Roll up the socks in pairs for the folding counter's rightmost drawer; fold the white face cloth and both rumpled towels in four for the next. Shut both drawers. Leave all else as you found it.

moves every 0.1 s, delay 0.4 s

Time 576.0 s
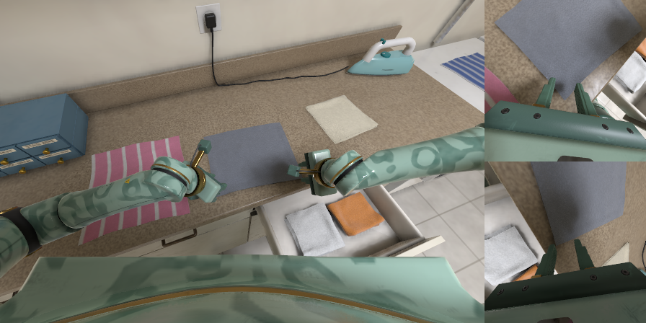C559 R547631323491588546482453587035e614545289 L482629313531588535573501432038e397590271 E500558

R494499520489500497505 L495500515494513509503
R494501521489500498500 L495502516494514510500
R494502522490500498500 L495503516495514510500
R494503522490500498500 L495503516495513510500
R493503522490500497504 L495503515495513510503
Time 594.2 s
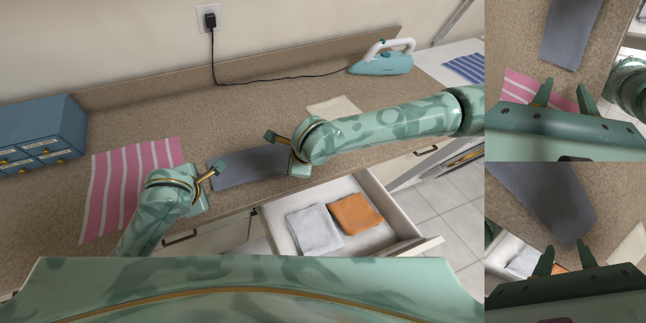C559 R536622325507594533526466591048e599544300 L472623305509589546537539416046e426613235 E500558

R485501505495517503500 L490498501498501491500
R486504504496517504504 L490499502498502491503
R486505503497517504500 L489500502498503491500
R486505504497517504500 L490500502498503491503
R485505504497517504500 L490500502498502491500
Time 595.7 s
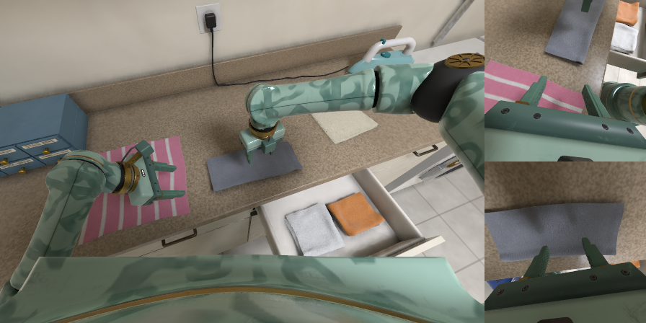C559 R513627332503600502593496536063e575547309 L455621308554578532542508409069e402605228 E500558

L499500500500500499500
hold
hold
R501503500
R501507500
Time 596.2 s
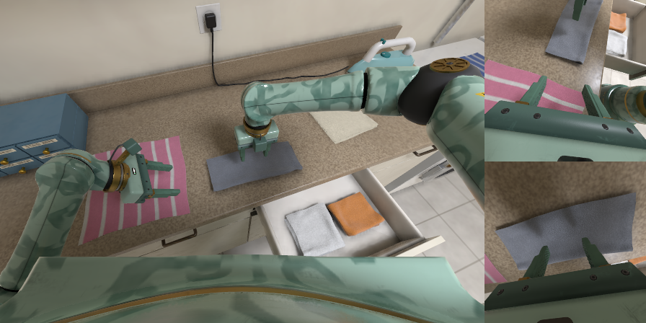C559 R510628333500600500597500524063e573548309 L453621309560574530541504409069e401604227 E500558

R502512499
R502516499500499501500
R502517500
R502517500
R501513500
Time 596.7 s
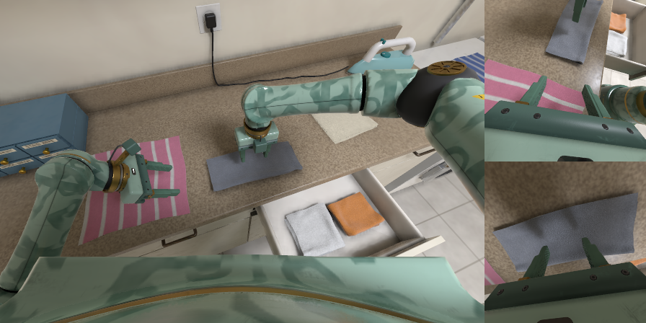C559 R510631333500600500597500524063e573550308 L453621309560574530541504409069e401604227 E500558

R500510499501499500500
hold
hold
hold
R500501500
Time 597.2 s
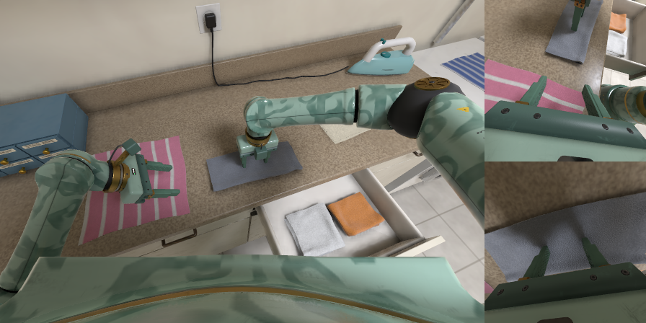C559 R511639333500600500597500525063e572555307 L453621309560574530541504409069e401604227 E500558

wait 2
R501502500
hold
R500502500499500500492
hold
R500502500500500500500
R501502499500500500503
R501502499500500500495
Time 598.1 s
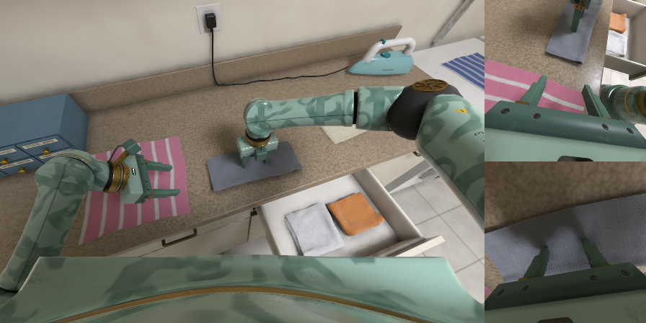C559 R511639334500600500597500526061e572556307 L453621309560574530541504409069e401604227 E500558

R501503500500500500490
hold
R500502499500500500504
hold
hold
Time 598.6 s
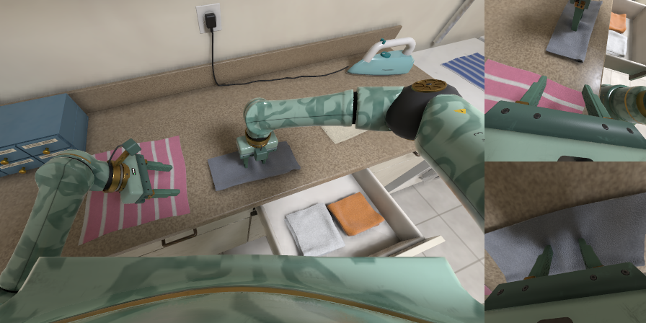C559 R511639334500600500597500526048e572556307 L453621309560574530541504409069e401604227 E500558

R501502500500500500490
R501503500500500500490
hold
R501502499500500500504
hold
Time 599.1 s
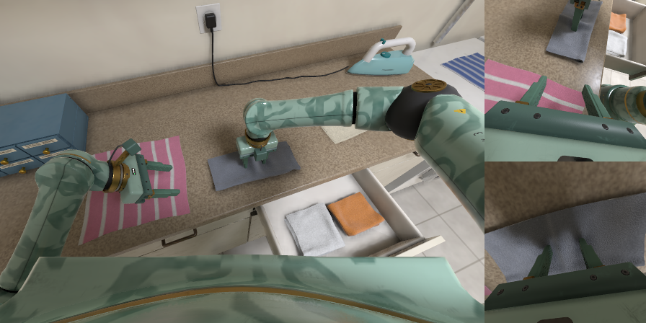C559 R511639334500600501597500526044e572556307 L453621309560574530541504409069e401604227 E500558

hold
R500503499499500500491
hold
R500502499500500500503
hold
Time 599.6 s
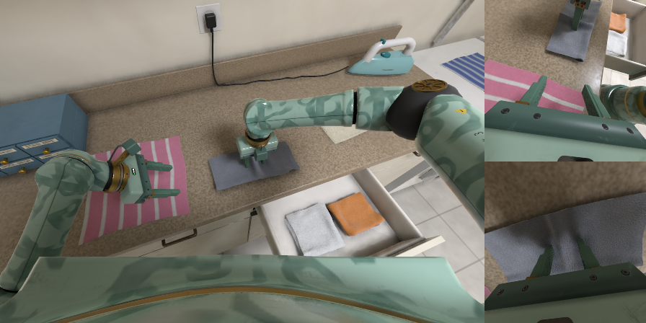C559 R511639334500600501597500526046e572556307 L453621309560574530541504409069e401604227 E500558

R501503500500500500492
hold
R501502499
hold
R501503499499500500495
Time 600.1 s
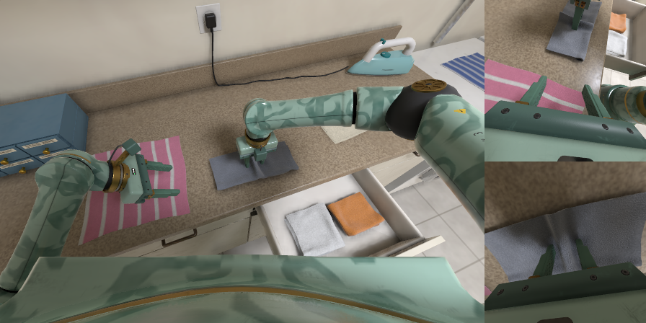C559 R511639334500600501597500526032e572556307 L453621309560574530541504409069e401604227 E500558

hold
R501502499500500500493
hold
R500503499500501500494
hold
R500503499499500500493
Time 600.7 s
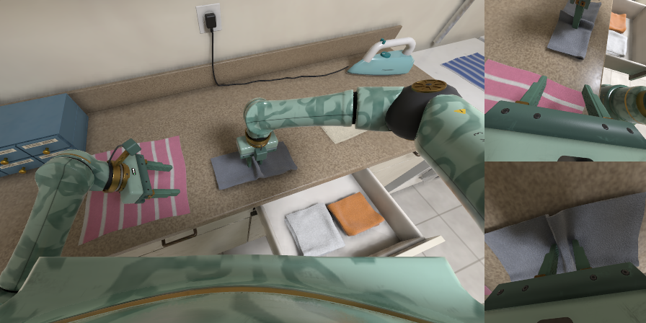C559 R511639334500600500597500526021e572556307 L453621309560574530541504409069e401604227 E500558

hold
R501502499
R501502499500500500500
hold
R500503499
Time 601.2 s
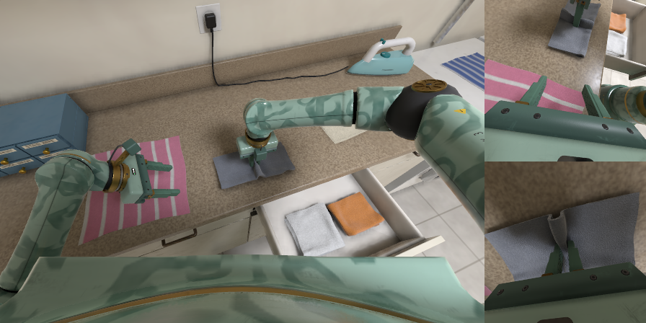C559 R511639334500600500597500526012e572556307 L453621309560574530541504409069e401604227 E500558

hold
hold
hold
hold
R500502499
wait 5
R500503499
hold
hold
hold
R500502499
hold
hold
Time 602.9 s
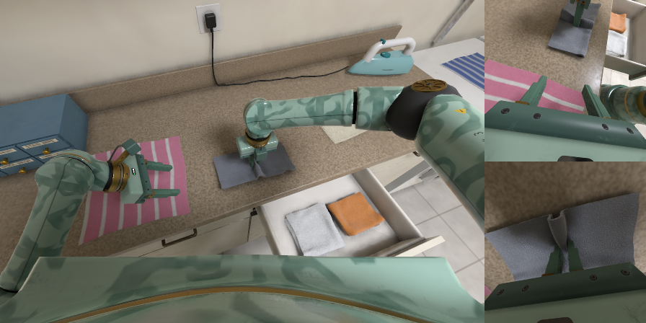C559 R511639334500600500597500526012e572556307 L453621309560574530541504409069e401604227 E500558

hold
hold
hold
R500503499
hold
hold
hold
R500502499
hold
hold
hold
R500503499
hold
hold
hold
R500502499
hold
hold
hold
hold
R500503500
hold
hold
hold
R500502499
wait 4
R500503499500500500494
R500503499500500500494
hold
hold
R501502499
hold
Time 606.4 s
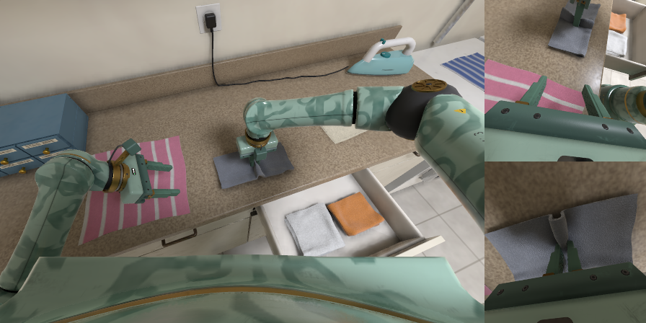C559 R511639334500600501597500526009e572556307 L453621309560574530541504409069e401604227 E500558

hold
R501499499
R501495499
R500490500
R500485500
R500481500
R500479499
R501479500
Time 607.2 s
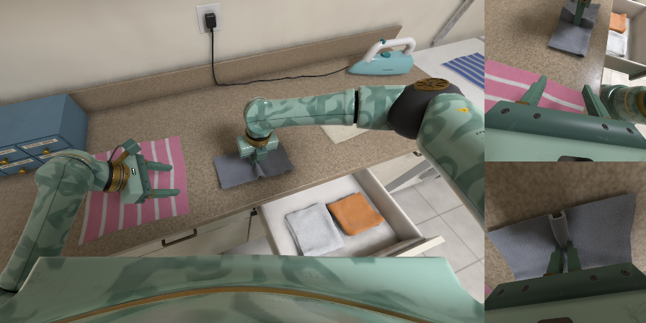C559 R511638333500600500597500526008e573554308 L453621309560574530541504409069e401604227 E500558

R501479500
R500479500
R500479499
R500479499
R500479500
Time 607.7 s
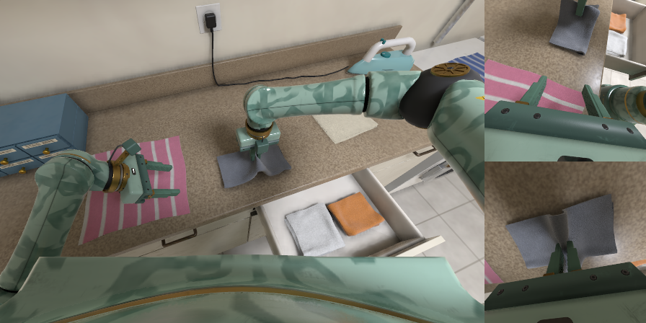C559 R511628334500600501597500526008e575548308 L453621309560574530541504409069e401604227 E500558

R501480500
R502480499
R503480498
R504480498
R506480497
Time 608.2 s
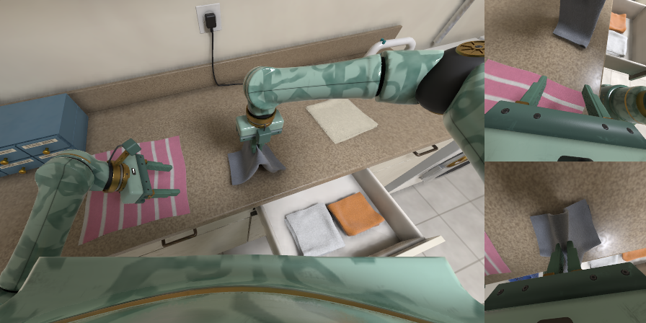C559 R511617334500600501597500525008e577541309 L453621309560574530541504409069e401604227 E500558

R507481497
R507482496
R507484496
R505487498
R504491499
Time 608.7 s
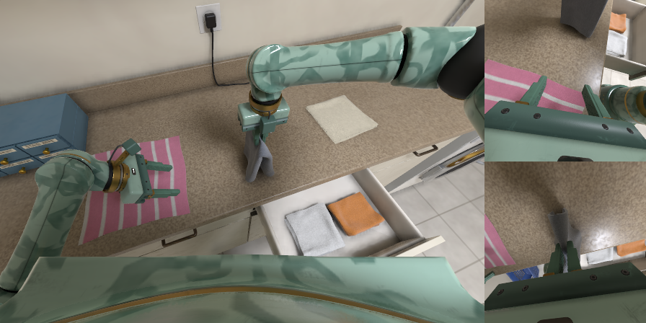C559 R513606333500600501597500526008e580534308 L453621309560574530541504409069e401604227 E500558

R502495499
hold
hold
hold
hold
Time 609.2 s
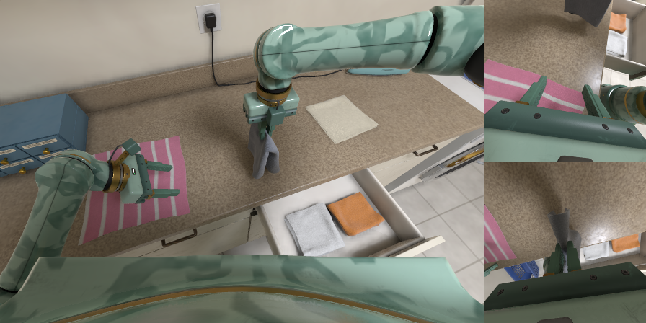C559 R516600331500600500597500526008e583530307 L453621309560574530541504409069e401604227 E500558

hold
hold
hold
hold
hold
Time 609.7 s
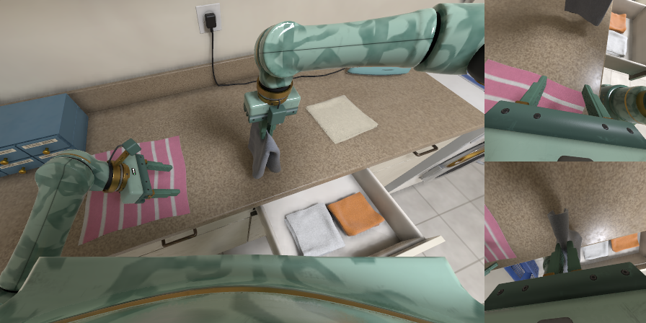C559 R516600331500600500597500525008e583530307 L453621309560574530541504409069e401604227 E500558

hold
hold
hold
hold
hold
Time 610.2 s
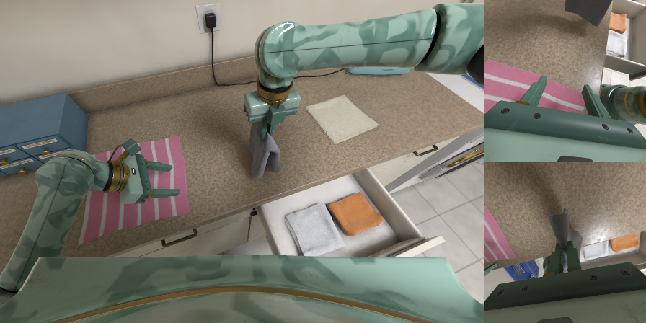C559 R516600331500600500597500525008e583530307 L453621309560574530541504409069e401604227 E500558

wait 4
R506499499
R512499498
R521500497500499501500
R527500496499499501500
R532500496
